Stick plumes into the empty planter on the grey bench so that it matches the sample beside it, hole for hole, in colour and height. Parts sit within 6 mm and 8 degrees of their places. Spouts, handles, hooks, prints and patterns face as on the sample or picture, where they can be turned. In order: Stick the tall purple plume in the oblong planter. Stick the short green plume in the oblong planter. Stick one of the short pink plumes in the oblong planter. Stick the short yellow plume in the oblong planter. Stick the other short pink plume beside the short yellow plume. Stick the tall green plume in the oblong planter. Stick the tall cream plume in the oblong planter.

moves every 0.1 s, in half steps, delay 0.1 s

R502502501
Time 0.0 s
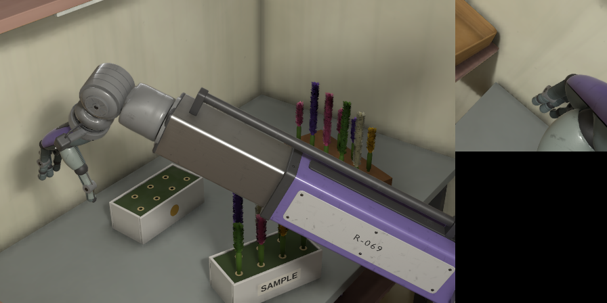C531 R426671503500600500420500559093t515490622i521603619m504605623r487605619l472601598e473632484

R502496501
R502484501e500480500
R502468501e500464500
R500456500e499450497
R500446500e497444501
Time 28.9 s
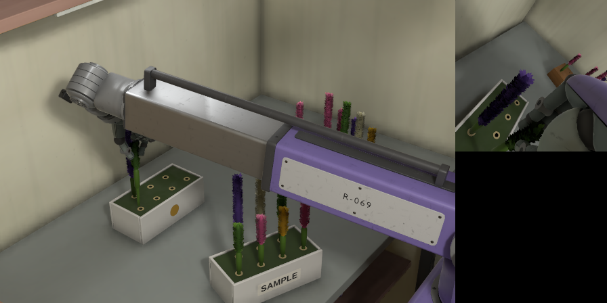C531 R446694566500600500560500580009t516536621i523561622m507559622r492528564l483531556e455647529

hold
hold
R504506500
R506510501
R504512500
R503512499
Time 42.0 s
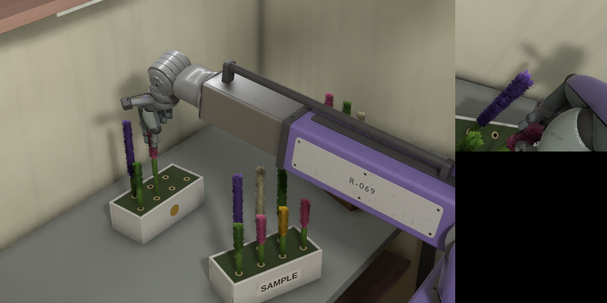C531 R454693575500600500460500592009t515535621i523560622m505559622r492528565l483531557e488647536

Rt501519492i498489497m500493497r500501498
hold
hold
hold
hold
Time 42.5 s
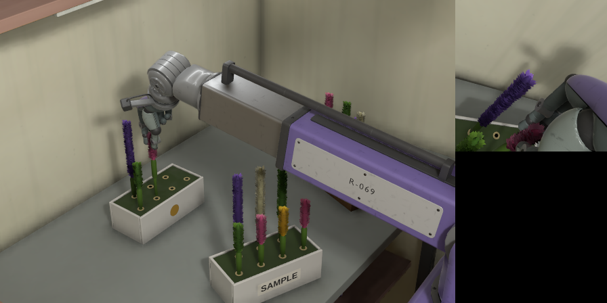C531 R454693576500600500460500592009t514535621i523560622m505559622r492529564l483531556e488647536

R502502501
hold
Rt504519492m500491496
R502500501
hold
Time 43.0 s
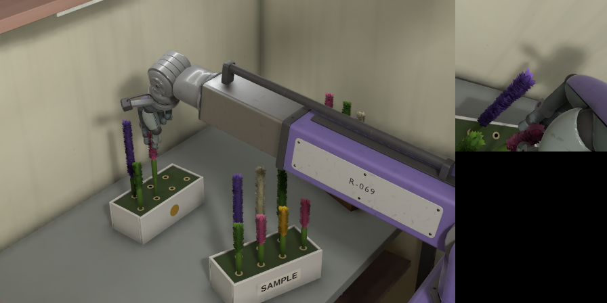C531 R454694576500600500460500592009t513536621i523559622m505560622r492529564l483531556e488647536

hold
R502504501
R501508503
R501512503t505519492
R502512501
R503512499
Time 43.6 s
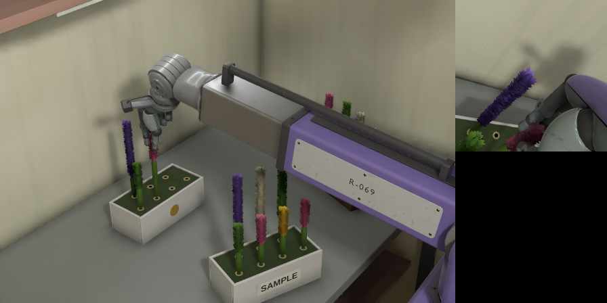C531 R454695576500600500460500592009t513536621i523559622m505559622r492529564l483531556e488648537

R500512500
R500510500
hold
hold
hold
R500508500t506519492
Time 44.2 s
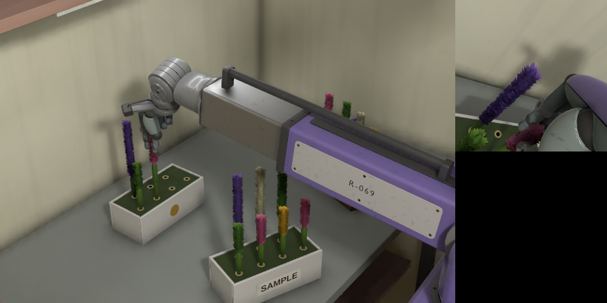C531 R454697576500600500460500592009t513536621i523559622m505559622r492529564l483531556e488650537

R498518499
R496530498
R496538498
R498544499
R501542498
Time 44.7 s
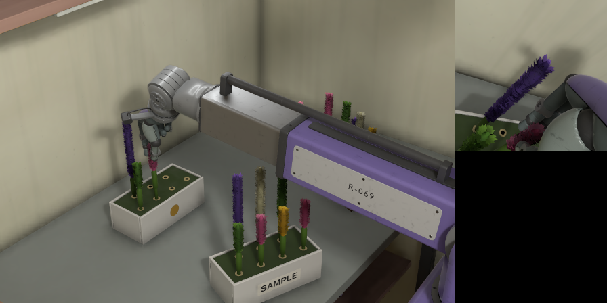C531 R453702576500600500460500592009t515535621i523559622m505559622r492529564l483531556e488653537

R501536498
R500526500
R500516500
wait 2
R500508500t502510497i499495499m500496499r500500499
R500502500t499500500i500499500m500501500r500500499
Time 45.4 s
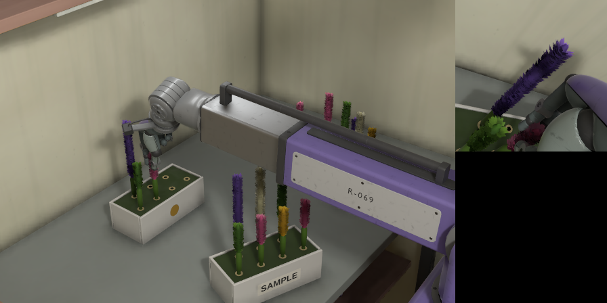C531 R453707576500600501460499592009t516535621i523559622m505558622r492529564l483531556e488658536

Rt500499500i500501500r499500500
Rm500501500r499500500
Rt500500499i500501500m500501500r500500499
Rt500500499i500501500m500501500r500500499
Rt500496500i500507501m500505500r500500501l500500501
Rt500491500i500510500m500511500r500500505l500500502
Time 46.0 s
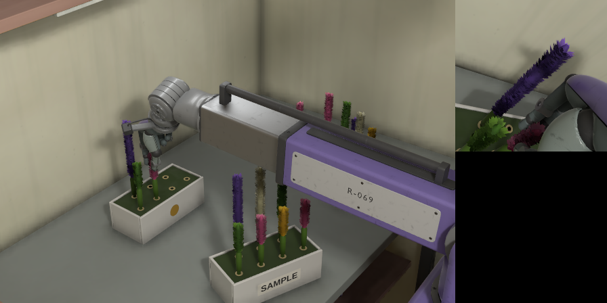C531 R453707576500600500460500592014t515532621i523561623m505561622r492529564l483531557e488658536

Rt500490500i500510500m501512500r499501509l500500508
Rt500493501m501507501l500501510
Rr499502508l500501509
R504494502r500501503l500500505
R511478505r500501503l500500504
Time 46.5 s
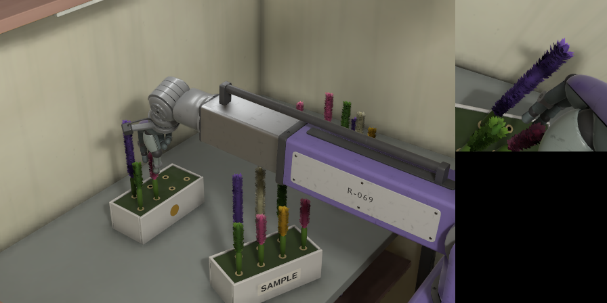C531 R453707576500600500460500592035t515522622i523572623m506572623r491530576l483531567e488658536

R522466513l500501502
R541460525l500501502
R562460538l500501502
R579462547
R591468550
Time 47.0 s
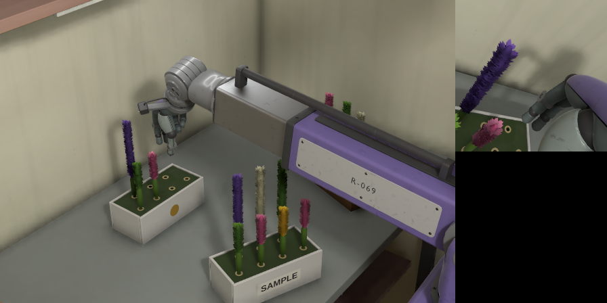C531 R463697582500600500460500592035t515522622i523572623m506572623r491531578l482532570e495651540

R596472549
R602476542500502500500
R604478534
R605480526
R607480518
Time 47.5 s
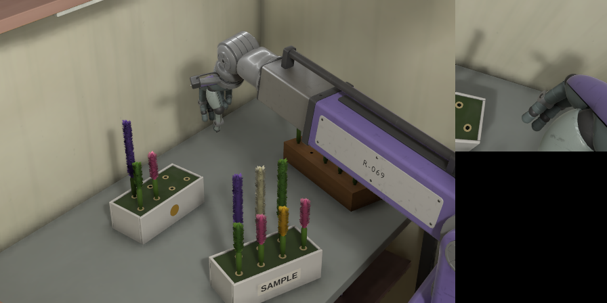C531 R486691592499600500461500592035t515522622i523572623m506572623r491531578l482532570e516645549

R608480516
R609482519
R607482523
R606480524
R606480524
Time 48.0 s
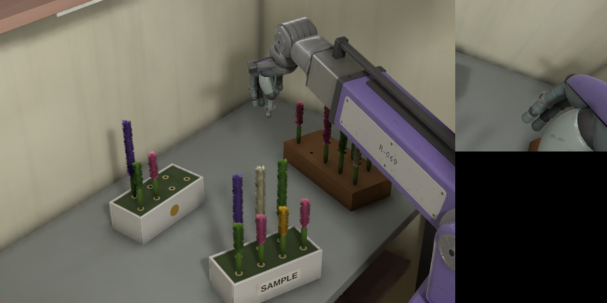C531 R516685598499600500461500592035t515522622i523572623m506572623r491531578l482532570e540641552

R607484523
R608484521
R608486521
R607490523
R607494523
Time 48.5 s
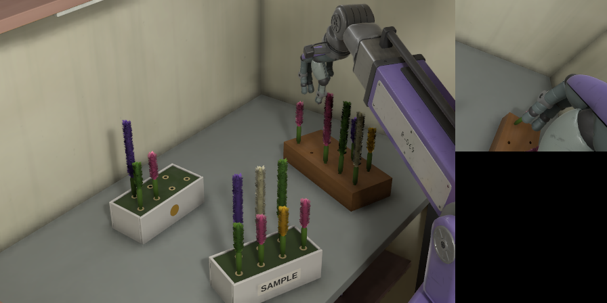C531 R544680604499600500461500592035t515522622i523572623m506572623r491531578l482532570e563637556

R603504523
R595518521
R584536515
R572554507
R558564500501498498500
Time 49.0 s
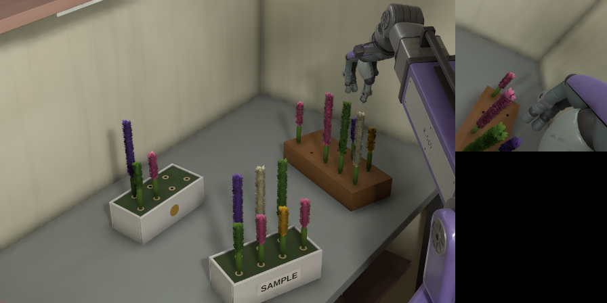C531 R569684609499600500461500592035t515522622i523572623m506572623r491531578l482532570e584639560

R542564497
R527554496
R514540498
R505528498
hold
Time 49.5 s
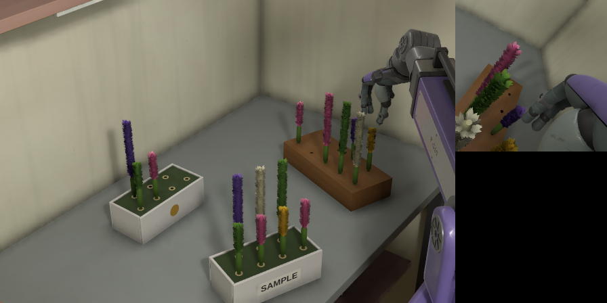C531 R577697608500600500460500592035t515522622i523572623m506572623r491531578l482532570e592651559

hold
hold
R500502500
hold
hold
R498502499
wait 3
R503518499
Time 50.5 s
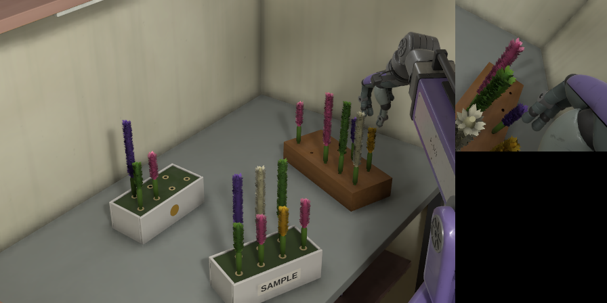C531 R577698608500600500460500592035t515522622i523572623m506572623r491531578l482532570e592652559

R503534499t500503500i501499500m500498500
R503546499t500506500i501496500m500495500
R503548499
R501544498i500496500
R500534500t500505499i499499500m500497499r500500499
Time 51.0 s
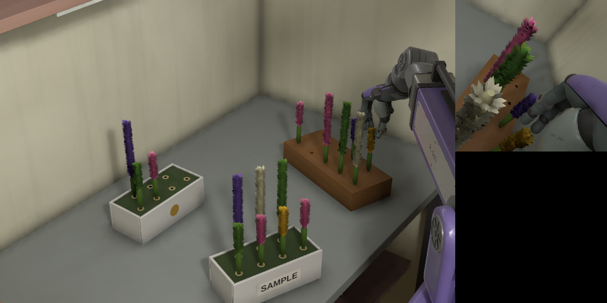C531 R577707608500600500460500592026t515527622i524569623m506568623r491531578l482532570e592658559

R500522500t500501500m500498500
R500512500t500504500i500497500m500495500
Rt500504500i500496500
Ri500496500m500496500
Ri500495500
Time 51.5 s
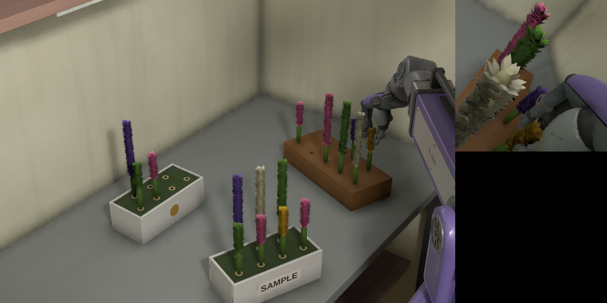C531 R577711608500600500460500592017t515532622i524565623m506563623r491531578l482532570e592662559

Rt500506498i500497500m500497499l500501500
Rt499500500i500499500m500499500l500500501
Rm500496500
Rt500504498i500496499m500497499l501500500
Rt502513495i499493498m500494497r500499496l501499497
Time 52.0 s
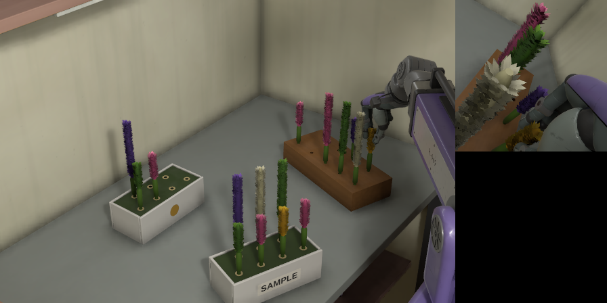C531 R577711608500600500460500592013t515533622i524563623m506560623r491531578l482532570e592662559

Rt501512496m500496498l502499496
R500500500t501512496m500495498r500499496l502499496
R500494500t501513496i499494499r500499496l502499496
R500482500t501513495m499494497r500499496l501499496
R501468498t501513495i499492498m499493497r500499496l501499496
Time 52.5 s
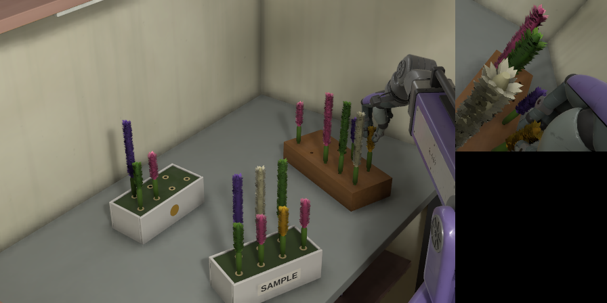C531 R577710608500600500460500592010t516536621i524561623m507560623r492530574l484530564e592662559

R501456498t501514495i499491498m499492497r500499496l501500497
R500448500m500492497r500499496l501500497
R500454500t502515494i498491498r500499496l500500498
R500468500t502516494r500499496l500500498
R500484500t502517493r500500496l500501499
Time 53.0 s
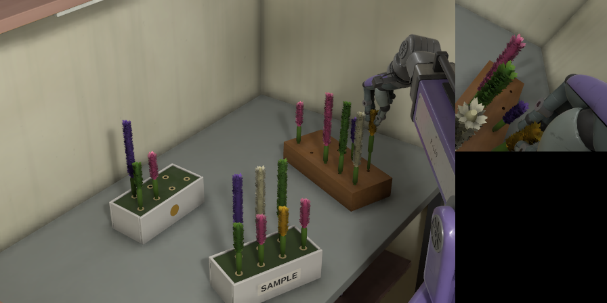C531 R577699608500600500460500592009t515535621i524560622m506559622r492528569l484530559e592653559

Rr500500496l500501499
Rt502518493m500492497l500501499
Rm500491496r500500497
hold
R500498500t502519492i499491498m499491496r500501497
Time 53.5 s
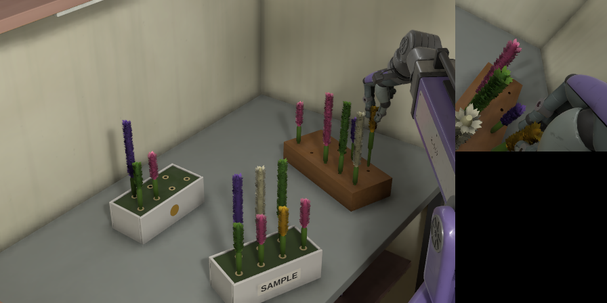C531 R577697608500600500460500592009t515536622i523560622m507559623r492528565l483531557e592651559

R499484497500496500500
R497464496500494500500t503520491
R496442496500490500500
R492424494500486500500
R488408492500480500500
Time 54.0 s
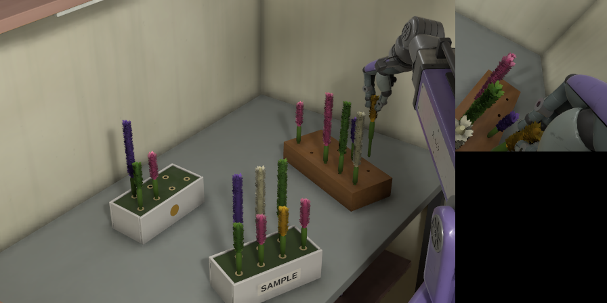C531 R577688607500600500455500589008t515536621i524560622m506559623r492529564l483531556e593645559

R487398491500478500500
R481392488499478502500
R478394487499476502500
R469404482500474500500
R461418480498474499500
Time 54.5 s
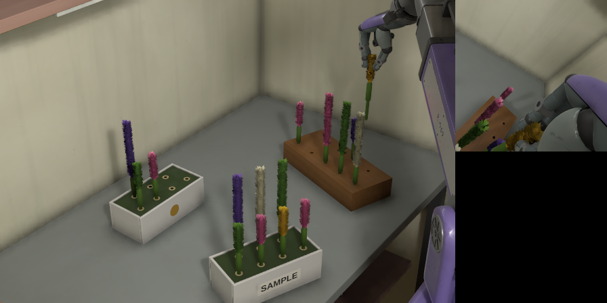C531 R572661604500600501439499579008t515536621i524560622m506559623r492529564l483531556e593624561

R449442477498476499500
R439464474499478502500
R425492471499478502500i497490497m500490495
R414512470499478502500
R404530472500478500500
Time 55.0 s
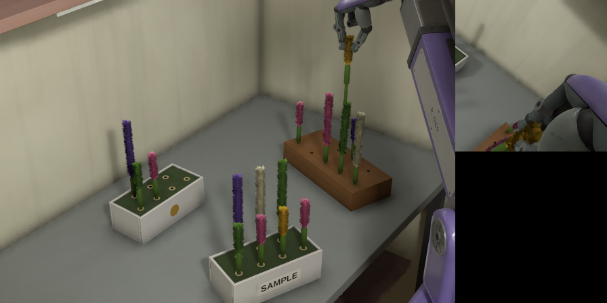C531 R557651598500600500424500564009t516536621i524560622m506559623r492529564l483531556e584612561

R398536476500478500500
R397538482499478502500
R396540488499480502500
R394538492499480502500
R394540492499478502500
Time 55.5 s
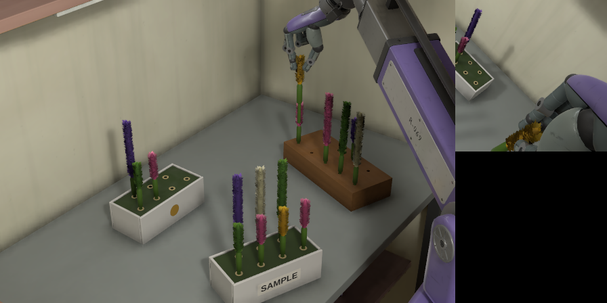C531 R530660593501600500413501549009t516536621i523561622m507559622r492529564l483531556e565619560

R396540493502476501500
R397544491502478501500
R394544492501478503500
R397546491499478502500
R399548492499478502500t501519492m499491496
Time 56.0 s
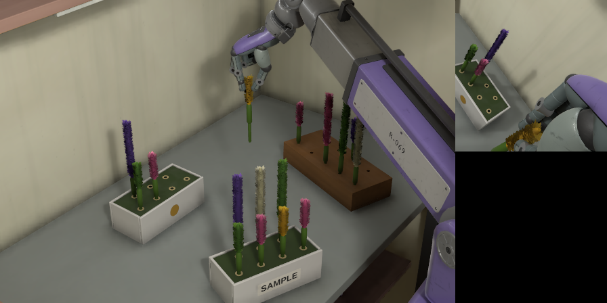C531 R503670591500600500405500530009t516536621i523561622m507559622r492529564l483531556e543627564

R401550493501478503500
R401552493501478503500
R403552492500478500500
R408550492500480500500
R414550493501480503500
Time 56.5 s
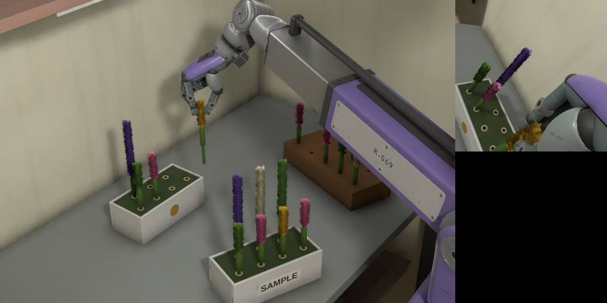C531 R478683588501600500401501511009t516536621i523561622m506559622r492529564l483531556e521637568

R429544494501484503500
R445538494499488502500
R463532497500492500500
R480526499500494500500
R492516498
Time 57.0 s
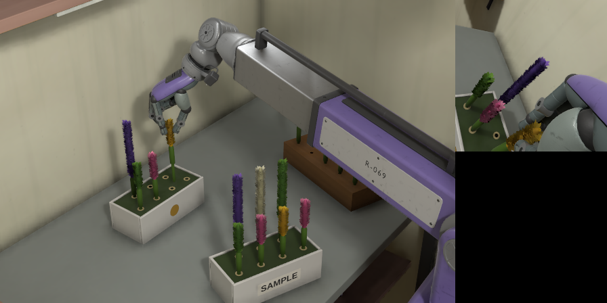C531 R463692587501600500400501499009t516536621i523561622m506559622r492529564l483531556e506645571

hold
hold
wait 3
R502500501t500519492i499489497
hold
hold
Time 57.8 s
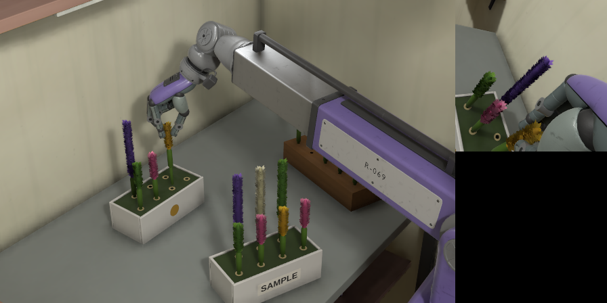C531 R462694587500600500400500498009t516536621i523561622m506559622r492529564l483531556e505647571

hold
R499504497
R498510495
R498512495
R501512498
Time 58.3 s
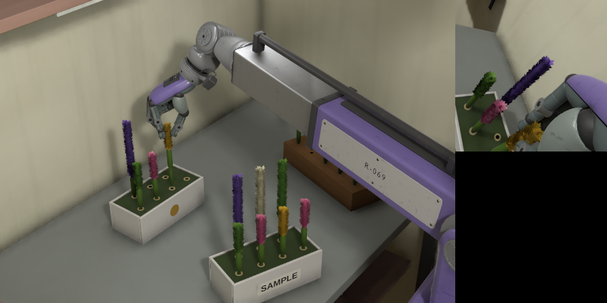C531 R462694586500600500400500498008t515536621i524560622m506559623r492529564l483531556e505648571

R502512501
R502514501
hold
hold
hold
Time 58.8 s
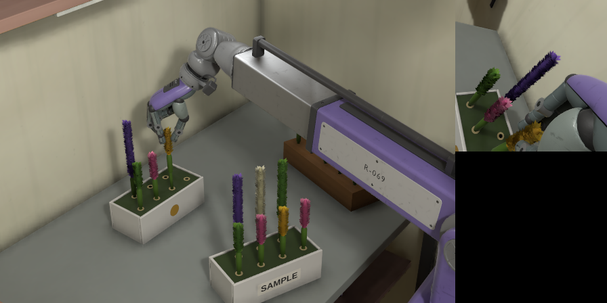C531 R462697586500600500400500498008t515536621i524560622m506559623r492529564l483531556e505650571

R501510498
R500518496
R500528496
R500538496
R502542496
R501540498
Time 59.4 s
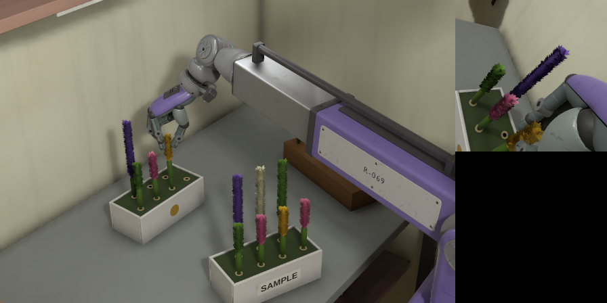C531 R462701586500600500400500498008t515536621i524560622m506559622r492529564l483531556e505654570

R501534498
R501526498
Rt502519492
R500514500500500500500
hold
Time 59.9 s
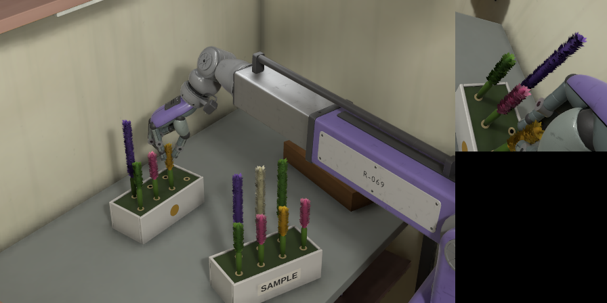C531 R462707585500600500400500498008t515536621i524560622m506559622r492529564l483531556e505658570

hold
R500508500t501509497i499495499m500495498r500500499
R500502500t501500500i500501500m500501500r500500499l500500499
Rt500499500r499500500l499500500
Ri500501500m500501500r499500500l500500501
Rt500500499i500501500m500501500r500500501l500500501
Rt500500499m500501500r501500500l501500500
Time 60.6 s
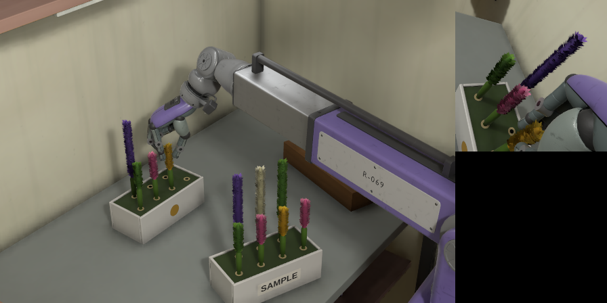C531 R462707585500600500400500498013t515534621i524561623m506561623r492529564l482531556e505658570

Rt500496500i500505501m500505500l501500501
Rt500491501i500510501m500509500r500500505l500500506
Rt500489501i500513501m500510500r499501510l500500507
Ri500509500l500501510
Rt500496500r499501506l500501505
Ri499499499r499502505l500501506
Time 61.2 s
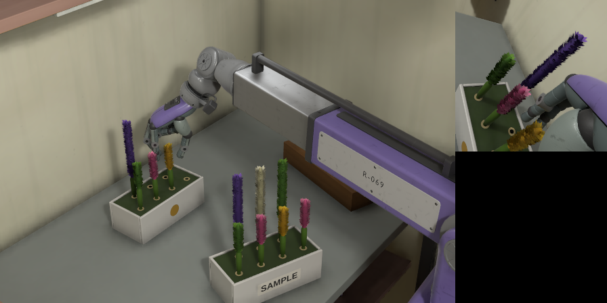C531 R461707585500600500400500498035t515523622i524574624m506572623r492530574l482531565e505658570

Rr500501503
R502492501r500501502l500501504
R502476501r500500501
R503458508500502500500
R504448518500506500500
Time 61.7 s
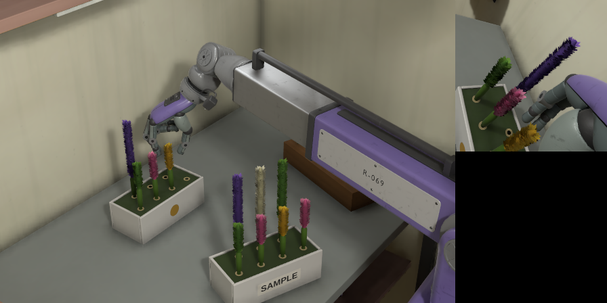C531 R462703586500600500400500498035t515522622i523573623m506572623r491531578l482532570e505656570

R513446531500510500500l500500501
R528454543500512500500
R548466551500512500500
R571476558500512500500
R586484561500512500500
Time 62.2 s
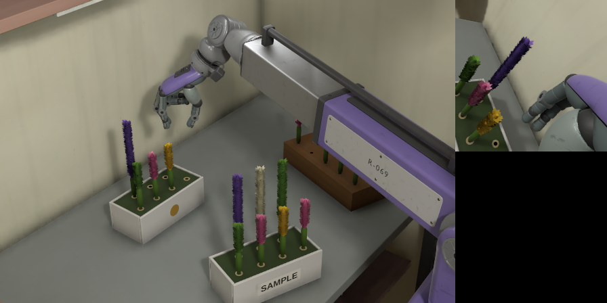C531 R469692596500600500400500507035t515522622i523573623m506572623r491531579l482532570e509646576

R594490563500512500500
R596492562500510500500
R595494561500510500500
R592496562501510498500
R594498563501512498500
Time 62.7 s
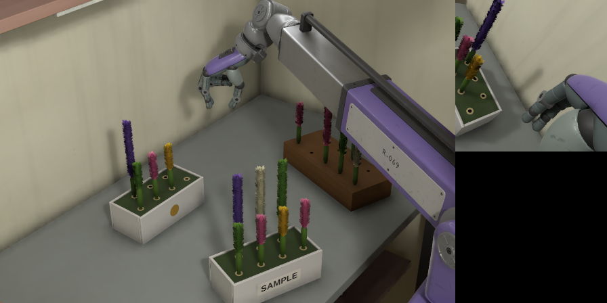C531 R493689612499600500401499517035t515522622i523573623m506572623r491531579l482532570e529643587

R596498562501512498500
R595498561500510500500
R593500560500510500500
R595504561501512498500
R591512559501512498500
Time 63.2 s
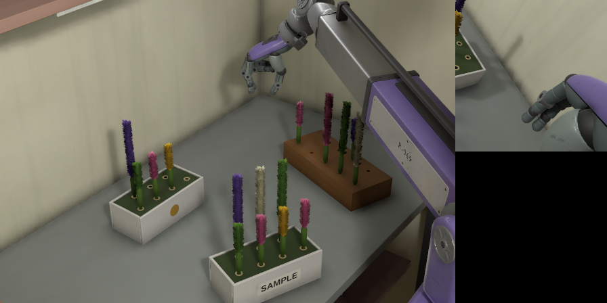C531 R517688628499600500404500527035t515522622i523573623m506572623r491531579l482532570e550642599

R586520557501512498500
R574528548500510500500
R560534537500508500500
R541536525501506498500
R522532513
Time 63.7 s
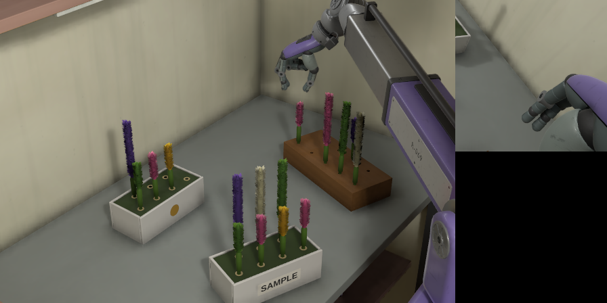C531 R536694640500600499406500535035t515522622i523573623m506572623r491531579l482532570e567647609

R512524508
hold
hold
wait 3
R499502497
hold
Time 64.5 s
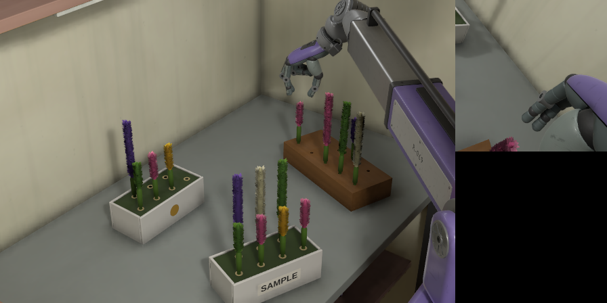C531 R538698642500600500407500536035t515522622i523573623m506572623r491531579l482532570e569651611

hold
hold
R501516498
R503532499t500501500i500499500m500499500
R504544500t500505500i500495500m500496500
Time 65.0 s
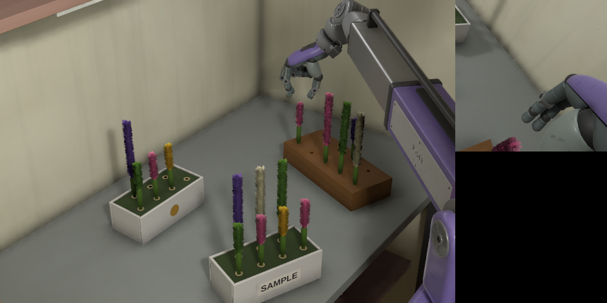C531 R538700642501600500407501536035t515522622i523573623m506572623r491531579l482532570e569651610

R504548502
R500544500t500504500i500496500m501496500
R500534500t501504500m500498500r500500499
R501522498t501500500
R501512498t500503500i500496500m500497500
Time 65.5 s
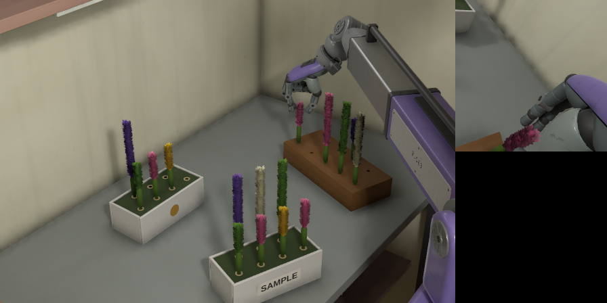C531 R539710642500600500407500536024t515528622i523567623m506567623r491531579l482532570e570660611

Rt500504500i500495500m500496500
R500502500i500495499m500496500
Rt500504500m500496500
Rt500506498i500497499m500497499r500500499l501500500
Rt499500500i500502501m500499500l500500501
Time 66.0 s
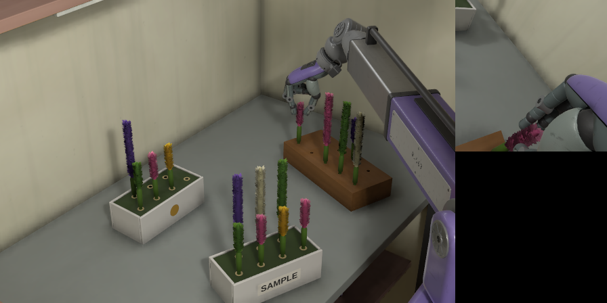C531 R539711642500600500407500536014t515533622i523562622m506562623r491531578l482532570e570662611

Rm500497501
Rt500498501i500504501
Rm500495500
Rm500494499
Rt500503499i500497499m500498499
